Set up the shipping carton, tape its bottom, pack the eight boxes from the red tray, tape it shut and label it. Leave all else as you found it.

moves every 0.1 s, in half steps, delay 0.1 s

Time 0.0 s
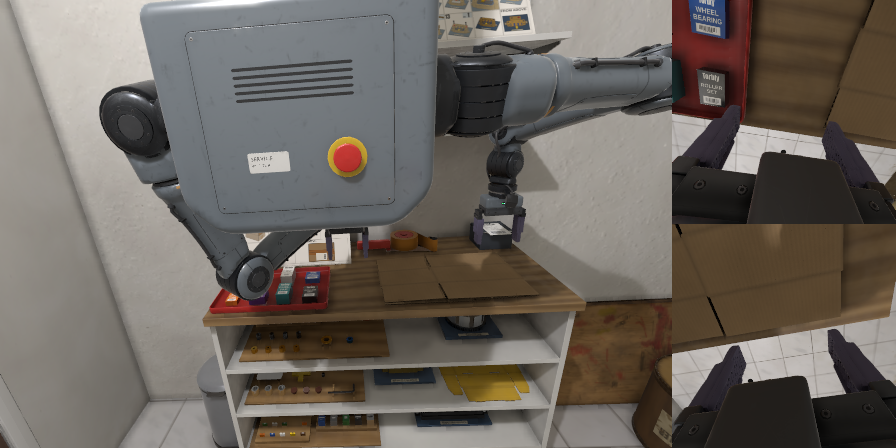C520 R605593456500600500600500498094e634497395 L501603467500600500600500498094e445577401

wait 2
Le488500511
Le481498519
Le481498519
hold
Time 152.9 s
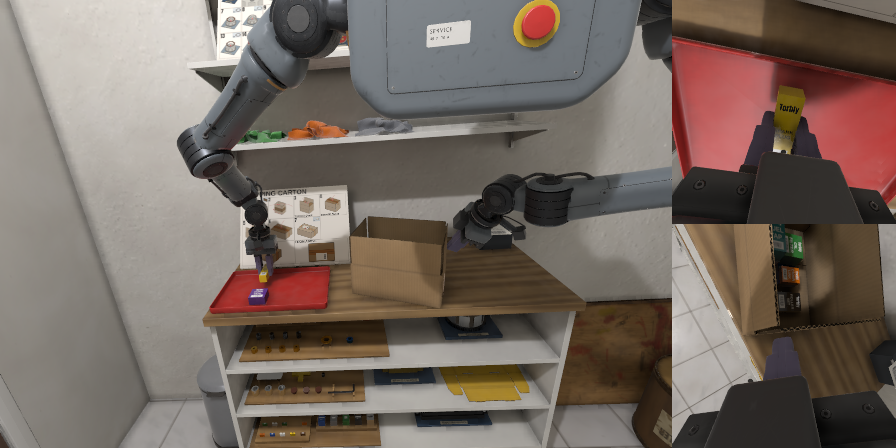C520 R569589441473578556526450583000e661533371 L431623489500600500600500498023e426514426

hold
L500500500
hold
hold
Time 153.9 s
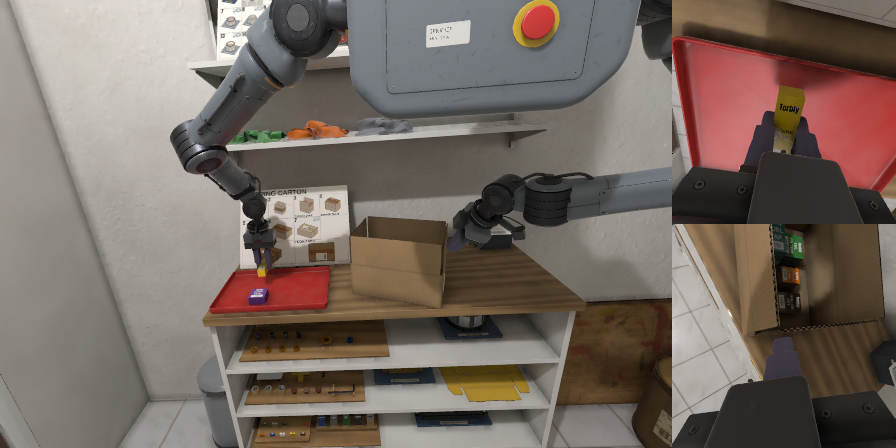C520 R569589441473578556526450583000e661533371 L431620489500600500600500498023e425513426

L572448505530494505500
L592438500536492504500
L600432503540490502500
L600428505540490502500
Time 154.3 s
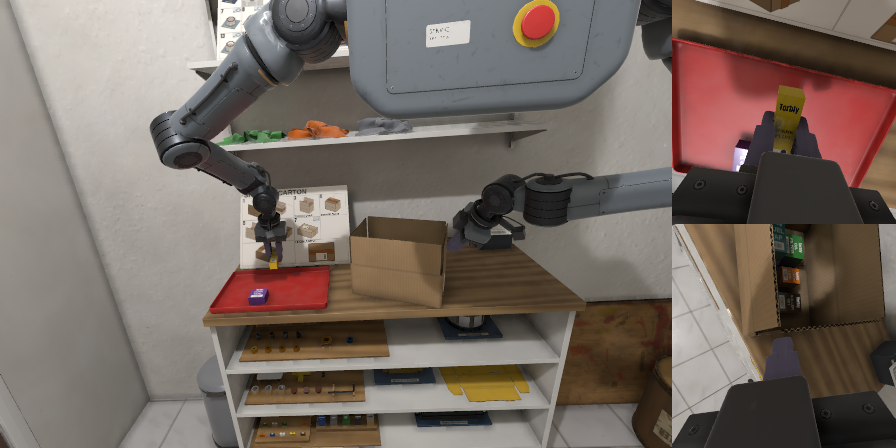C520 R569589441473578556526450583000e661533371 L444611490497598518600503502023e418507416

L600428505540492502500
L596432503538492502500e495494478
L590436502534494502500e503506486
L584442502530496505500e510518494
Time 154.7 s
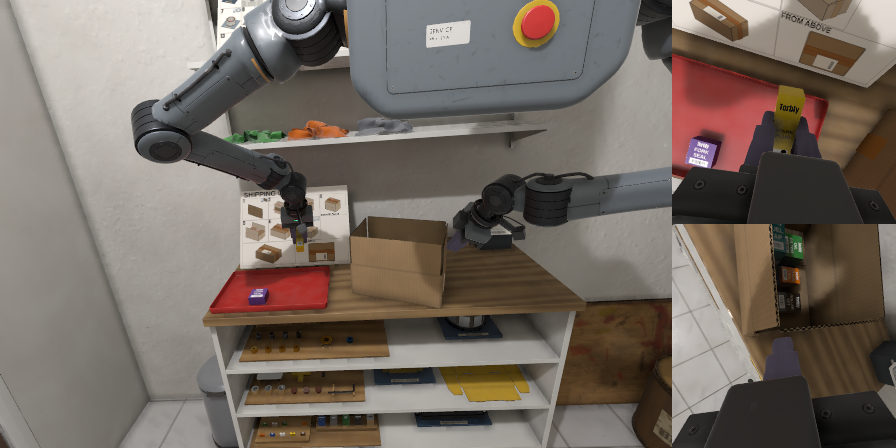C520 R569589441473578556526450583000e661533371 L466595490493589546599502510023e415503409

L582448502522500505500
L580452502516504507500
L586456502508510510500
L594458499499518512500
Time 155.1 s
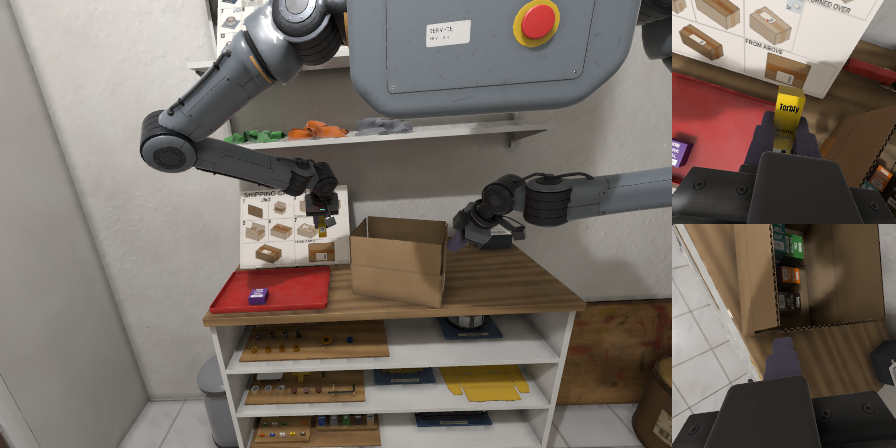C520 R569589441473578556526450583000e661533371 L484583490490579561599504511023e419509410

L602462501489524515500
L604468501479530517500
L606476495473534517500
L606488489469534516500
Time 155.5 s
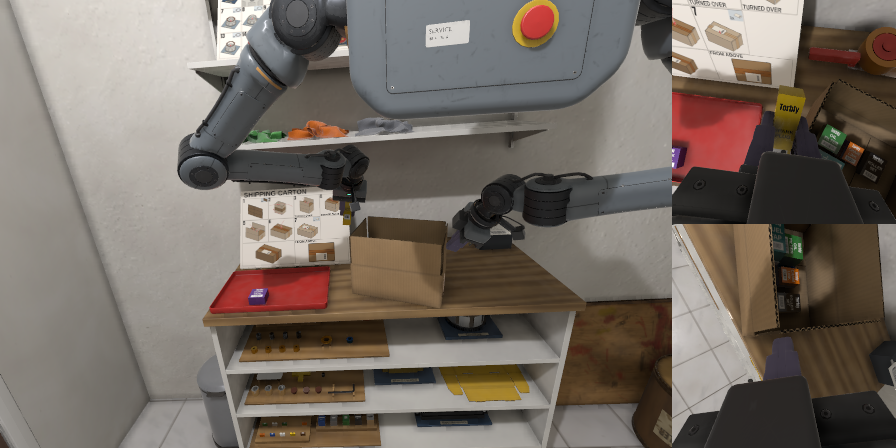C520 R568589441473578556526450583000e661533371 L506575490492582556599515492023e431523417

L604504489467530514500
L597530481466520508500
L593556470468512502500
L586574464470506495500
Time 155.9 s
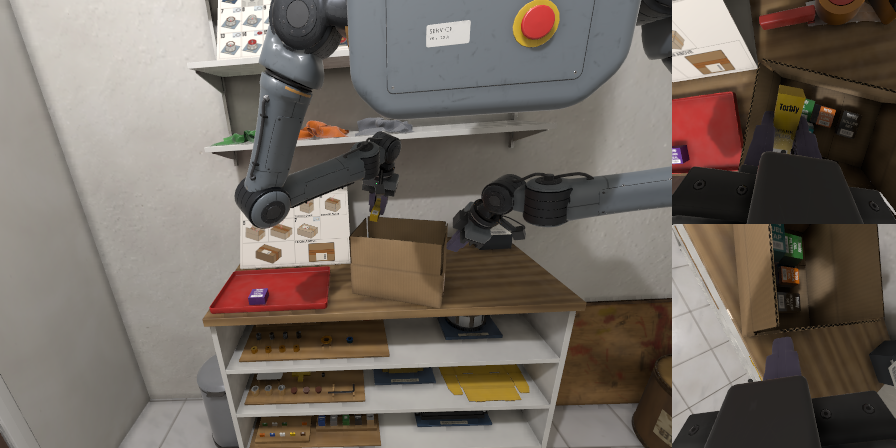C520 R569589441473578556526450583000e661533371 L529576486493593535593519467023e460543414

L582582462470502493500
L580586460470500493500
L574588462474500493500
L561594471480500495500
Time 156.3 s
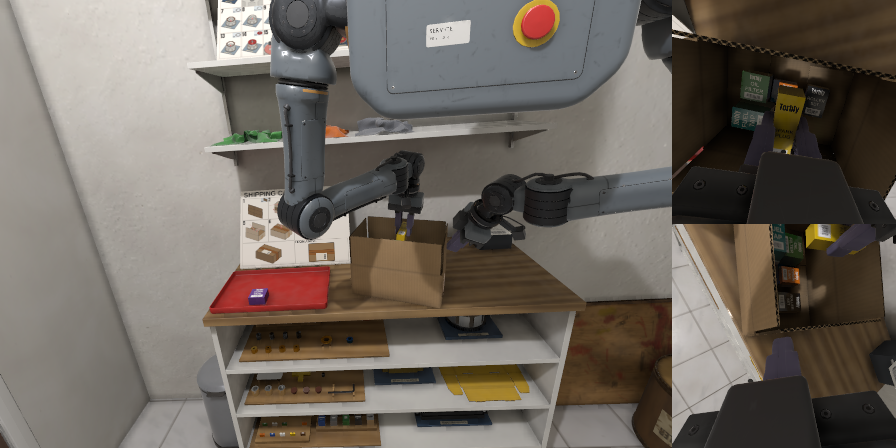C520 R569589441473578556526450583000e661533371 L547594478497599512592507461023e483549410

L541598480486500497500
L518600491492500496500
L504590498498500498500
L498566500
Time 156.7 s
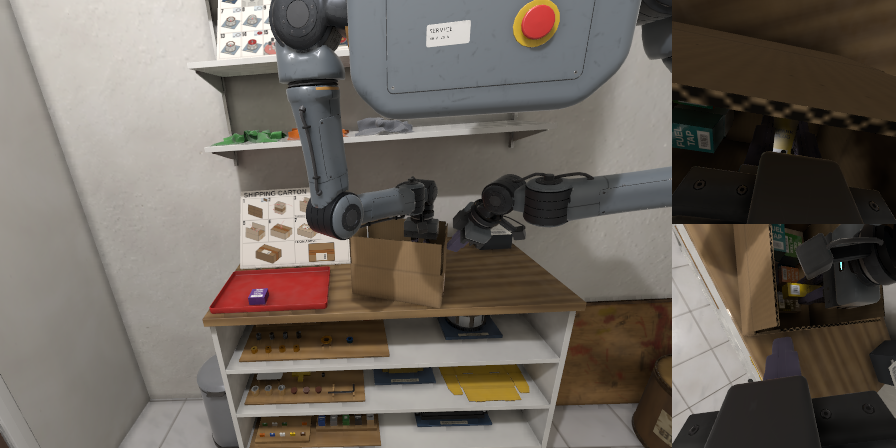C520 R569589441473578556526450583000e661533371 L557616473500600500592500461023e496549407

L498536502502500500515
L498514502
hold
hold
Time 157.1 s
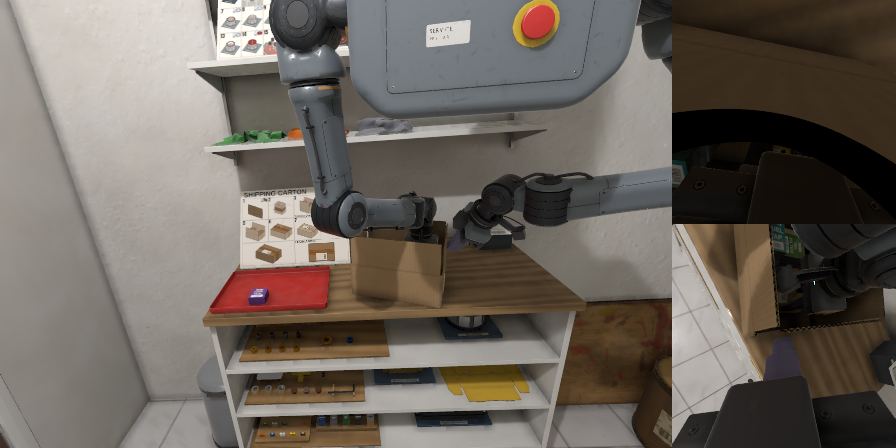C520 R569589441473578556526450583000e661533371 L557626473500600500592500461023e498549408

hold
hold
hold
hold
L500444500
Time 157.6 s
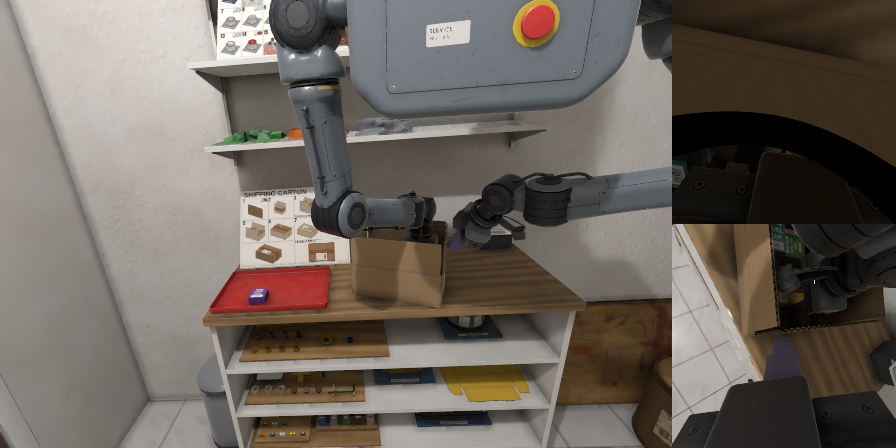C520 R569589441473578556526450583000e661533371 L557626473500600500592500461038e498549408

L496390502502500500500
L479378511508500502500
L457390520514500503500
L432400533524500507500
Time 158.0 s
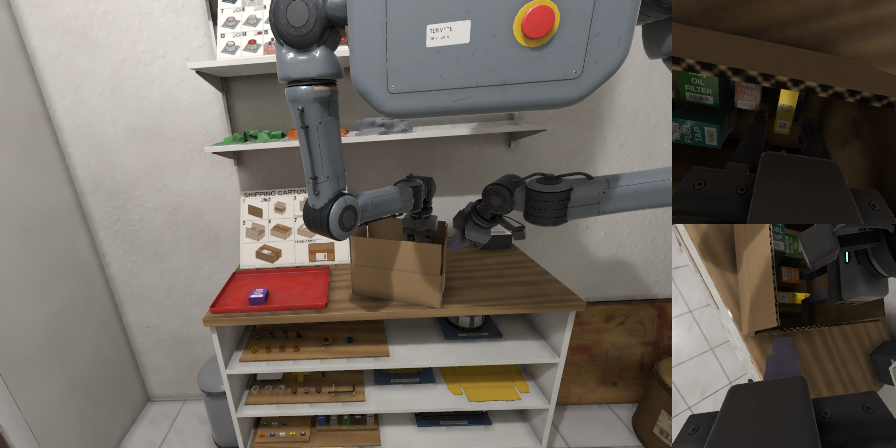C520 R569589441473578556526450583000e661533371 L555607474500600503592501461038e492549407

L414406542530500509500
L406410545534498506500
L404416543534496506500
L400436537534490502500
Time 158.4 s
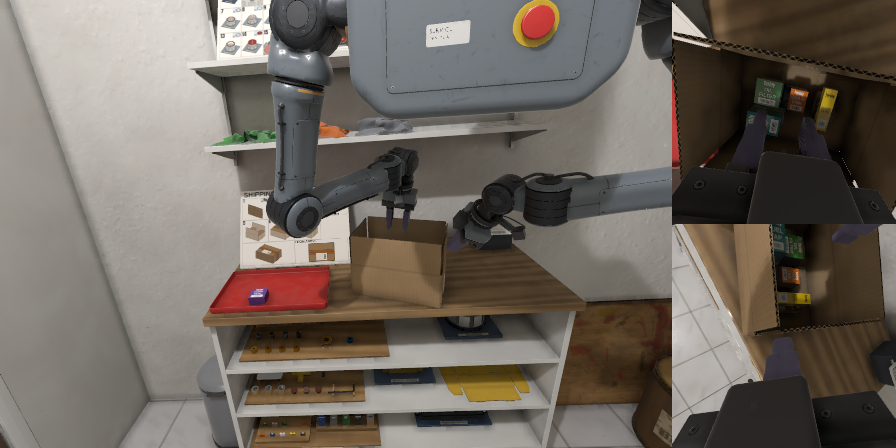C520 R569589441473578556526450583000e661533371 L538586482496597525592514463038e471546412

L395458529536482496500
L393486517536472490500
L396508511533466484500
L392522505529466483500e385392524
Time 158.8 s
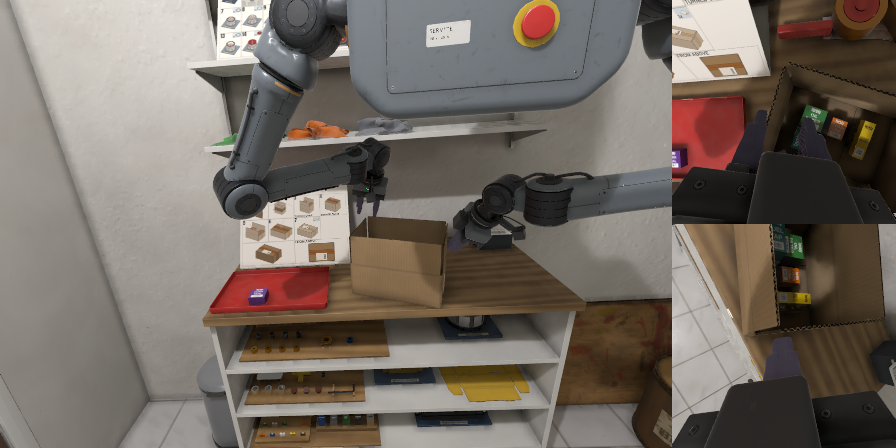C520 R569589441473578556526450583000e661533371 L515577489493587549596519481038e442533415

L384530498525466483506e412408496
L385536487515472483500e434428459
L395540479503482488500e443434445
L403540477494488490514e452432458
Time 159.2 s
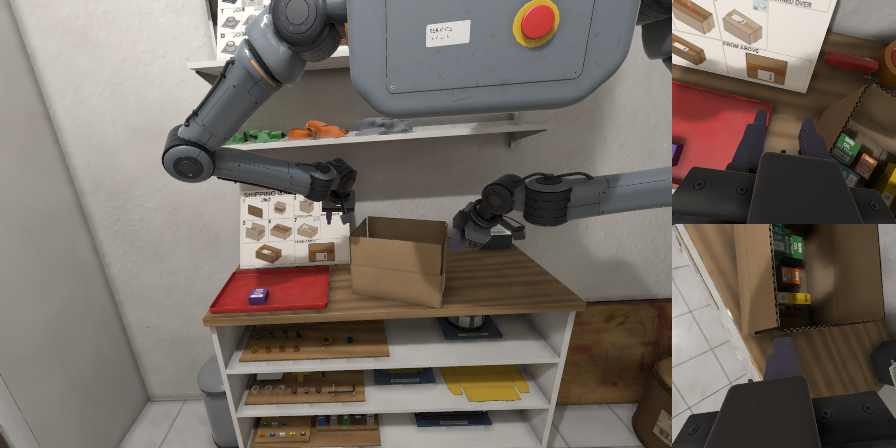C520 R569589441473578556526450583000e661533371 L491583488490578561600507507038e422513414

L411542472484494493500e459428482
L414544466476500495500
L410550460470504495508
L400556451462508496500
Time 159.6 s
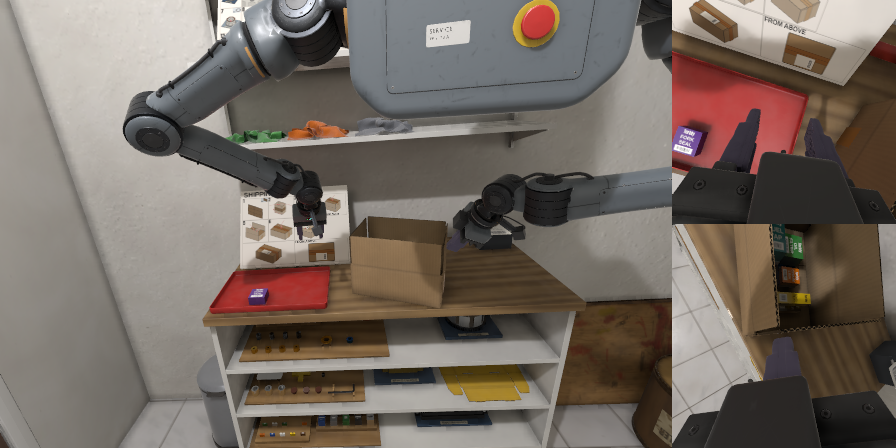C520 R569589441473578556526450583000e661533371 L468594481493586550599502511059e411494410

L393558445456510496508
L391558445454510496500
L391558445454510496508
L391558445456510496500
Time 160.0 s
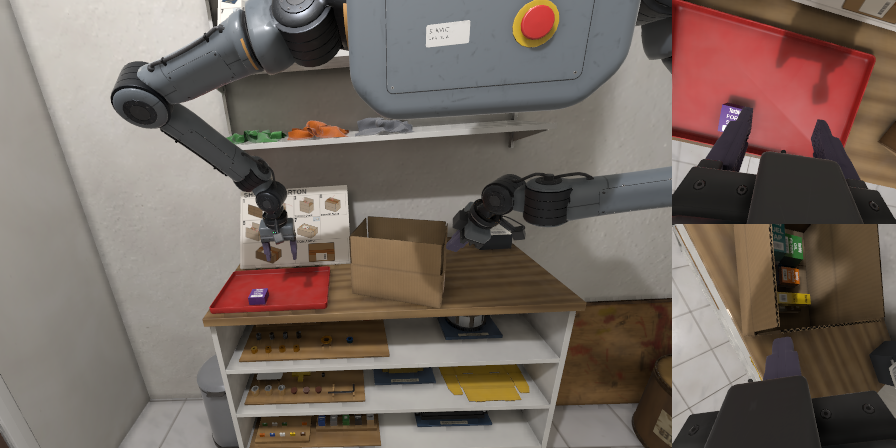C520 R569589441473578556526450583000e661533371 L444607470498598520600502503075e409486415

L418544456466508496500
L463520478
L494504496496502500500
hold
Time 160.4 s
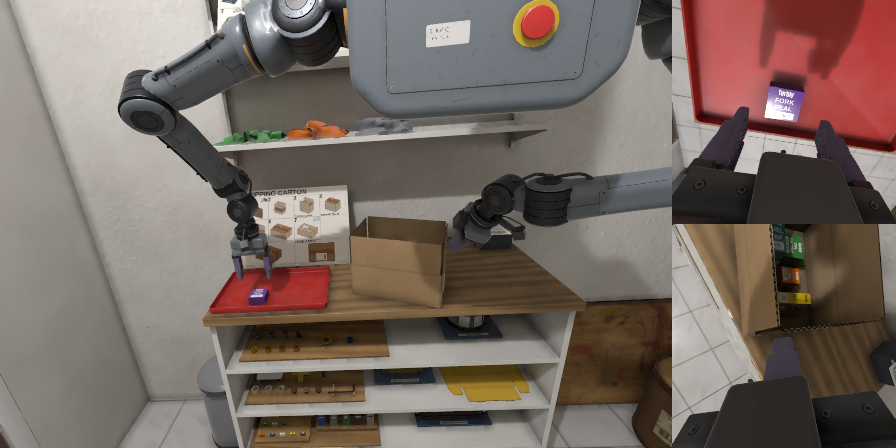C520 R569589441473578556526450583000e661533371 L430614463501600501600499498076e410490415

hold
L500542502
L500582500
L506588496
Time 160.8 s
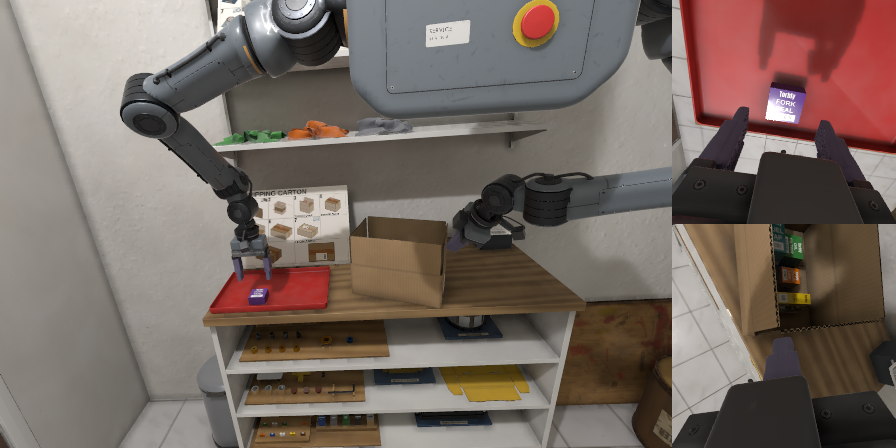C520 R568589441473578556526450583000e661533371 L430617463500600501600500498076e412494414

L502568500
L498536502
L500510500
hold
